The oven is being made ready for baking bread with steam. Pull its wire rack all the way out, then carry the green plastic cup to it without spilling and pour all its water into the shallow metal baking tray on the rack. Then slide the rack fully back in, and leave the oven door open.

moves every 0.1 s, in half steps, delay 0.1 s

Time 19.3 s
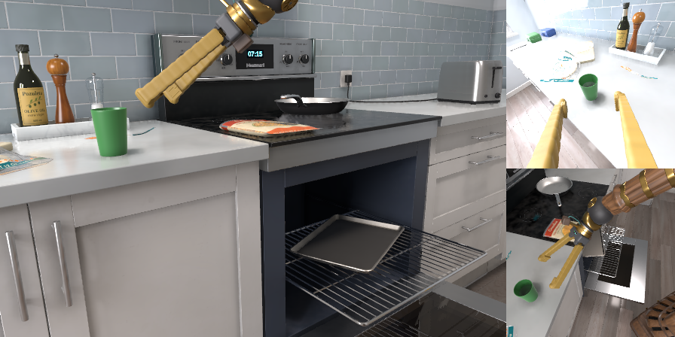C514 R445514462423563509513502599125

R464498504502496502500
R478498502
hold
hold
R500500500
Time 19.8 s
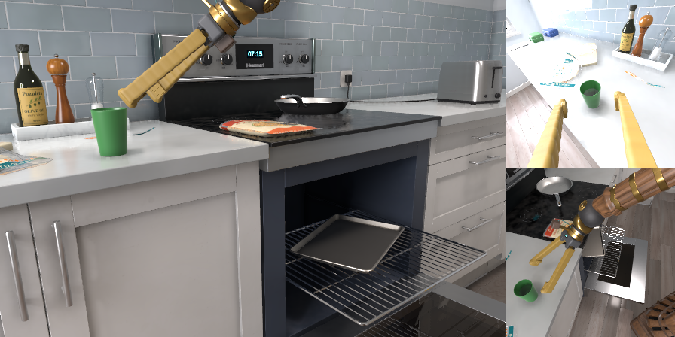C514 R440514462422562508511501599125

hold
R498502500500500500496
R492508501
R482518503502500500489
R464534506
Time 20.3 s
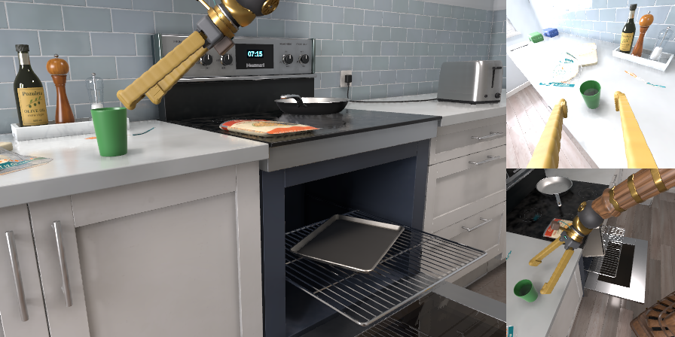C514 R439515463422562508511501599125

R450546506500500502482
R444550507
R446548505500500500489
R452540504
R460532505500502502490
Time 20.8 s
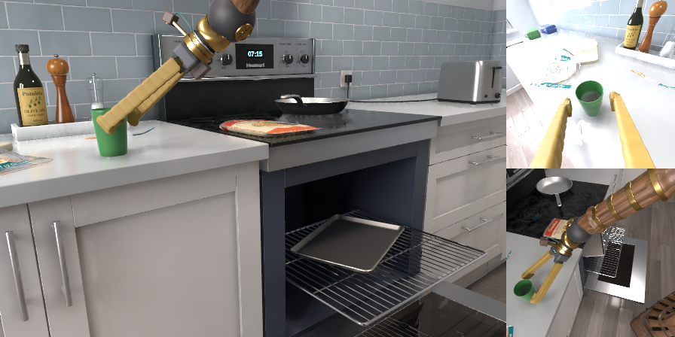C514 R425528464422562508510501599100

R472522503
R484512503
R494504501
hold
hold
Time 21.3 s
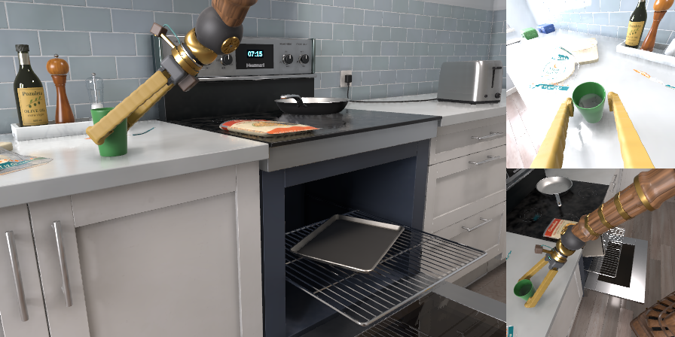C514 R420532465422562508511500599092

R500498500500500500469
hold
R500500500
hold
hold
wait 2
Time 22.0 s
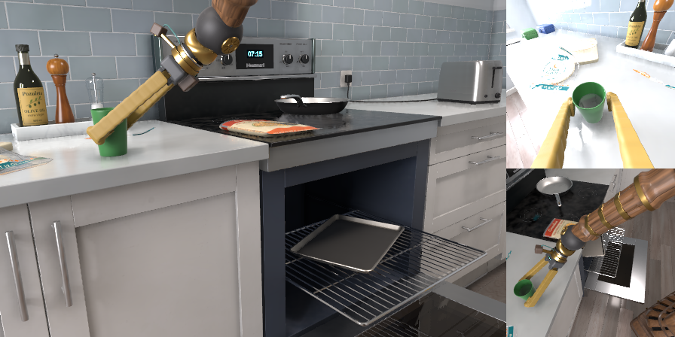C514 R420532465422562508511500599078

hold
hold
hold
R500498500
R500486500
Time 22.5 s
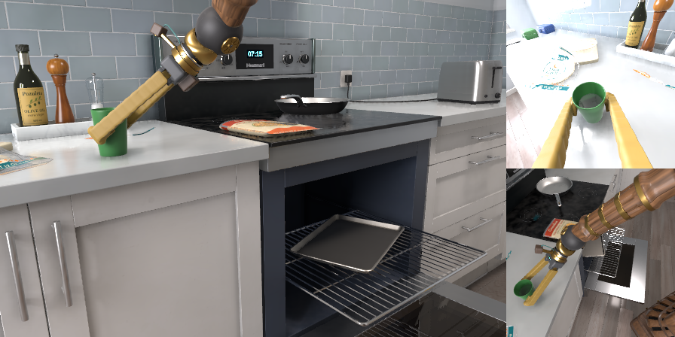C514 R420532465422562508511501599073

R502472500
R512450498
R523436494502502500500
R545436488502504500500
R566448485500508500500
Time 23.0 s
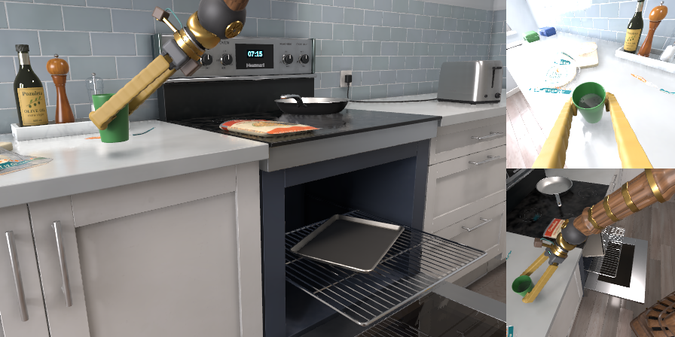C514 R423521464422562510512500599073

R588460479498510500500
R603472475500512498500
R612480477500512498500
R614486479499514496500
R617494484499514496500
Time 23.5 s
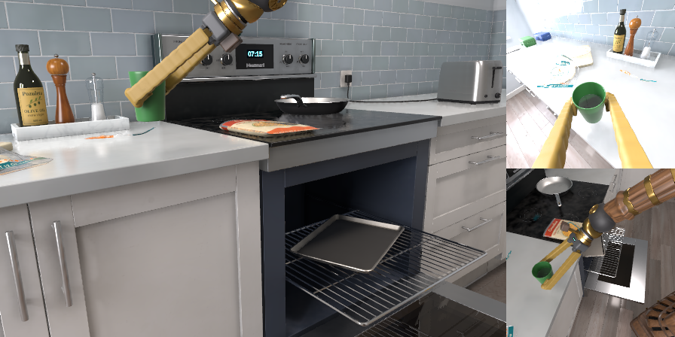C514 R450512458423561518523500597073

R618502488500514498500
R616512493498516498500
R615522499497516496500
R612532506499516496500
R609540510500518498500
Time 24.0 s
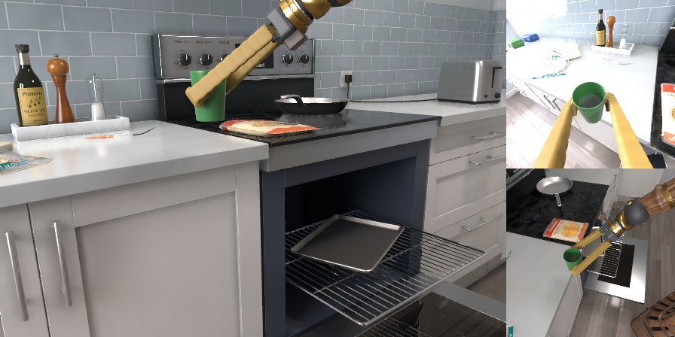C514 R478514456426561527535501594073

R606548517500518498500
R603558521499518496500
R598566526499518496500
R592570529499518496500
R585574534500518498500
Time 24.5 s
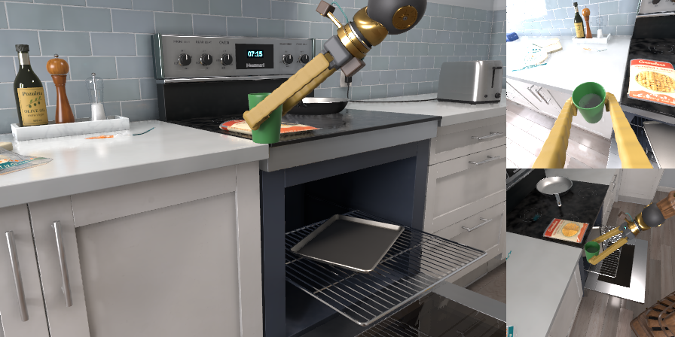C514 R507528461431561539549501587073

R581578537502518498500
R580580539502516498500
R580580543499516496500
R577580550499516496500
R572580553500516498500
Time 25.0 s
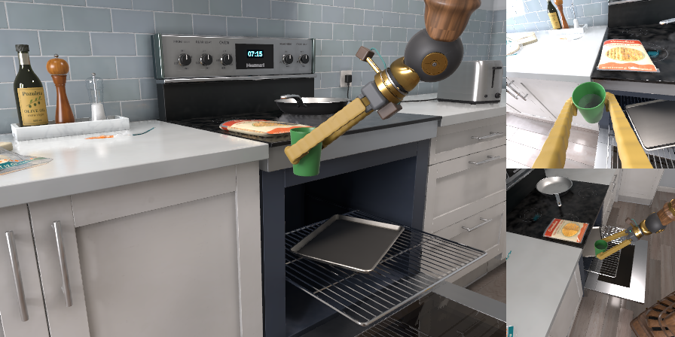C514 R531551472438561549562500578073

R570578555500514498500
R569578559500514498500
R564578566502514498500
R561576571502512498500
R559574573500512498500
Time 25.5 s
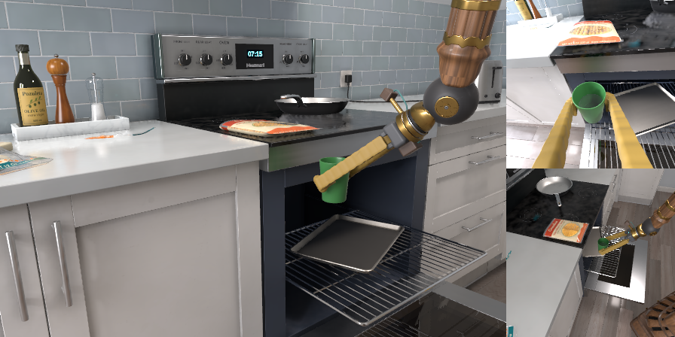C514 R550572488444561556571500571073

R555572576500512498500
R552572581502510498500
R548572583502508500500
R545570588500508500500
R539566591500508500500
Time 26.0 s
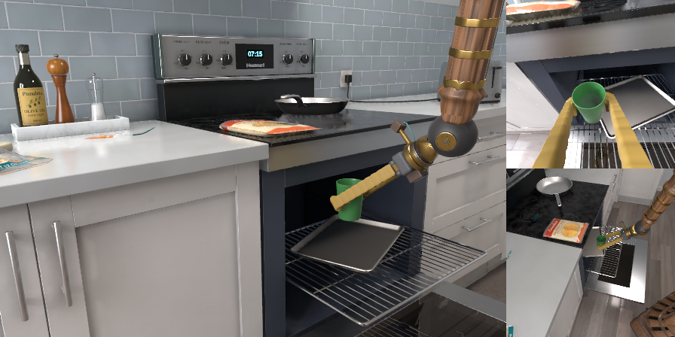C514 R563590507448562559576500566073

R538564593502508498500
R538564593502506498500
R536564591502506500500
R533562590502506500500
R530556582502506498500
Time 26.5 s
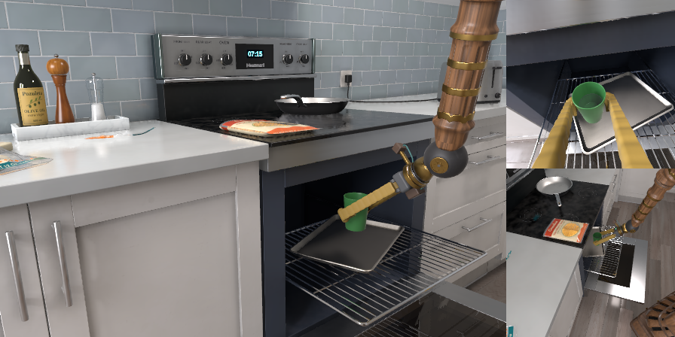C514 R574609534451562562579501562073

R526550573502506498500
R522540559
R517530544502504500500
R511520531
R505512519
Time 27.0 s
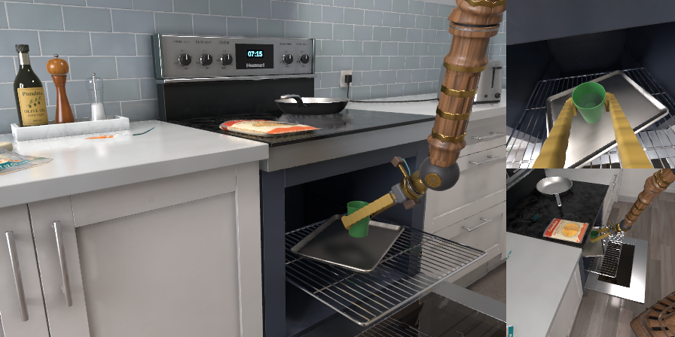C514 R581620550454562564581500559073

hold
R500500502
hold
hold
R500498502502498498500
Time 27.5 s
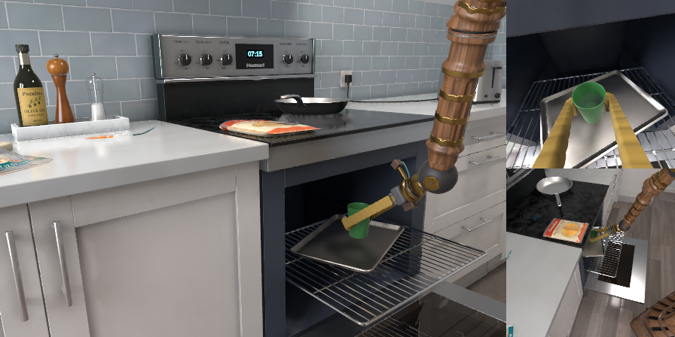C514 R581621552454562564581500559073

R501500504503494493500
R501500506508488488500
R500500510513484484500
R500502514518478477500
R501504516521472470500
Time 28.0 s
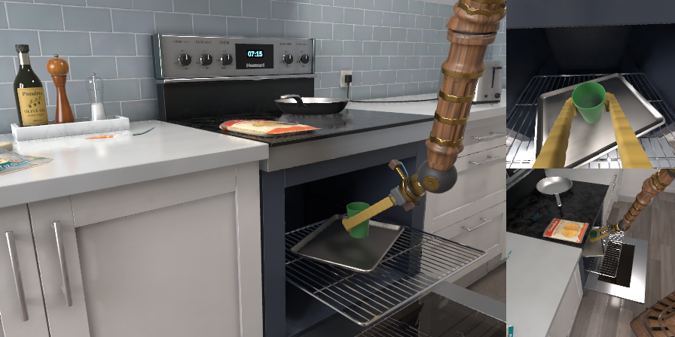C514 R581622554454562564574486566073

R499506518523468466500
R497508521525466465500
R495508521525466465500
R493508519525468467500
R493506517524472472500
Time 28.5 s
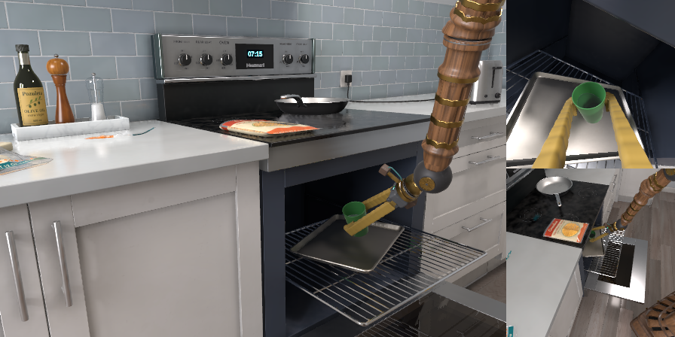C514 R580624559454562563541451577073

R492506515520476474500
R492506512518478475500
R493504509518478477500
R495502507517480479500
R495502505515480481500
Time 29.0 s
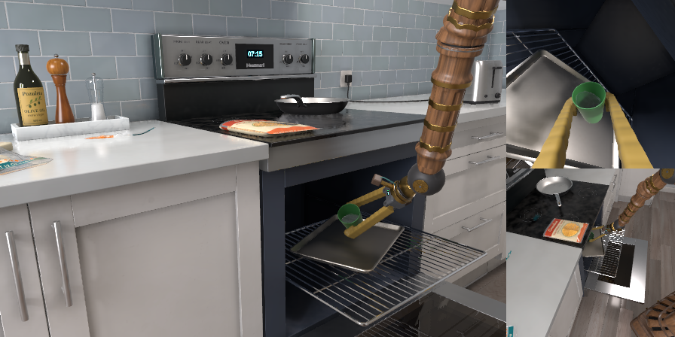C514 R578626563454561564511432573073

R494502503517480481500
R494502503517482483500
R494502501517482483500
R494500501517482481500
R494500501515482481500
